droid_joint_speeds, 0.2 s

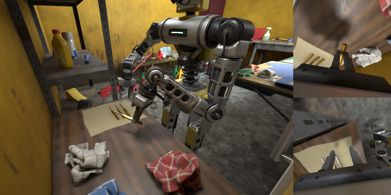R joints -1 59 -32 133 36 -83 -29, 294 -254 859, 20 0 -98, -97 15 -20, 45. L joints 6 4 -28 124 4 -104 -27, 379 71 910, 37 -16 -92, 80 55 23, 13. Torso joints 485. Base. Camera 590 516 1269, -46 -76 -46, -85 52 -2

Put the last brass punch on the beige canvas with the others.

[0.00, 0.00, 0.00, 0.00, 0.00, 0.00, 0.00, 0.59, 0.06, -0.15, -0.72, -0.16, -0.18, -0.08, 0.08, 0.94, 0.001, 0.000, 0.000, 0.00]
